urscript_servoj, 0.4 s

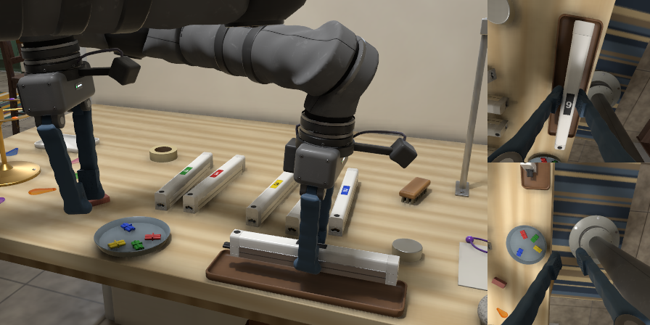R joints 90 -4 -97 116 -130 108 -67, 289 104 129, 9 -5 -99, -47 -88 0, 26. L joints 74 9 -85 72 112 -111 58, 558 -4 46, -5 4 -100, -66 -75 0, 20. Camera 261 -555 410, 32 88 -35, 94 -35 0
servoj([1.5733, -0.0652, -1.6856, 2.0220, -2.2770, 1.8872, -1.1654]) # right
rq_move(201) # right
servoj([1.2967, 0.1563, -1.4903, 1.2616, 1.9519, -1.9314, 1.0098]) # left
rq_move(214) # left

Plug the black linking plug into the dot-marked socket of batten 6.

servoj([1.2610, 0.1476, -1.4939, 1.2355, 1.9044, -1.8979, 0.9786]) # left
rq_move(255) # left
